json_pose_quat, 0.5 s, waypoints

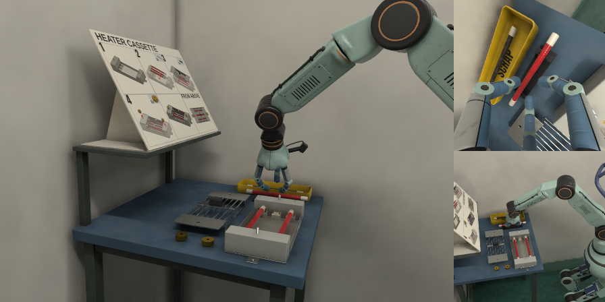R 513 -228 64, 5 -46 -89, -10 88 -46, 35, tips 0 -25 147, 22 13 146, -22 13 146. Base. Camera 215 718 345, 43 -88 -18, -90 -44 3
{"arm": {"position": [0.513, -0.228, 0.064], "rotation": [0.014, -0.055, 0.970, -0.238], "gripper": 0.035, "thumb": [0.000, -0.025, 0.147], "index": [0.022, 0.013, 0.146], "middle": [-0.022, 0.013, 0.146]}, "base": [0.000, 0.000, 0.000]}

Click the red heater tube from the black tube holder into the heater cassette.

{"arm": {"position": [0.512, -0.244, 0.027], "rotation": [0.014, -0.054, 0.969, -0.240], "middle": [-0.022, 0.012, 0.146]}}
